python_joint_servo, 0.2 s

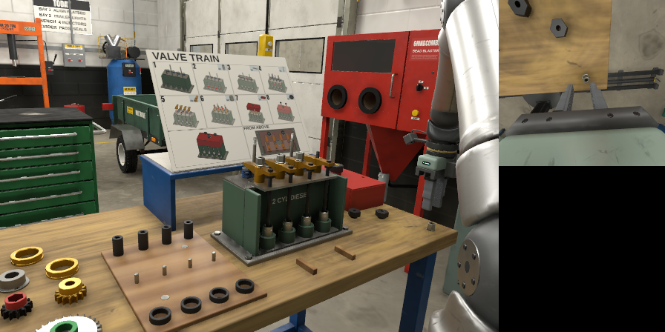R joints 46 42 -12 84 10 56 -61, 394 -479 64, 0 0 -100, 1 -100 0, 32. Torso joints 460. Base. Camera -55 367 366, 80 -54 -26, -55 -83 4
arm.servo_j([0.794, 0.730, -0.215, 1.463, 0.176, 0.971, -1.069])
arm.gripper.move(0.032)
torso.move(0.460)
base.move(0.000, 0.000, 0.000)

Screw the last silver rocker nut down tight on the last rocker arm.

arm.servo_j([0.819, 0.754, -0.195, 1.442, 0.159, 0.956, -1.154])
